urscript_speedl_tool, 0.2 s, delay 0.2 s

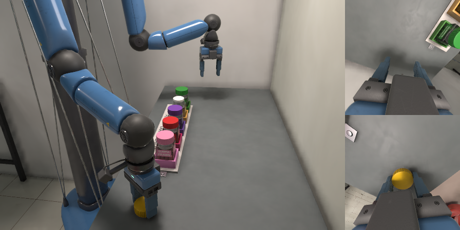R -86 523 519, 0 100 1, 62 1 -78, 54. L 166 399 1209, 0 100 0, -99 0 -11, 66. Base. Camera 541, -1 45 89, 100 2 0

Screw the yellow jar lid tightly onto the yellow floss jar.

speedl(in_tool([0.002, -0.001, -0.033, 0.01, 0.00, -0.02]), a=5) # right
rq_move(146) # right
speedl(in_tool([0.000, 0.000, 0.000, 0.00, 0.00, 0.00]), a=5) # left
rq_move(77) # left
set_base([0.000, 0.000, 0.00])
